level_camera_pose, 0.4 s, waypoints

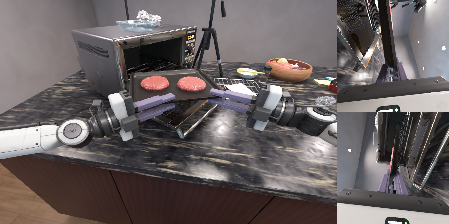R 147 238 410, -87 0 50, 0 100 0, 18. L 6 236 375, 86 -2 52, -3 -100 1, 20. Camera 428, 0 59 80, 100 0 0
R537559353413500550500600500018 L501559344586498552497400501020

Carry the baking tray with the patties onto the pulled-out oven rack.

R539562371413500549500600500009 L504562363564498577499400498009
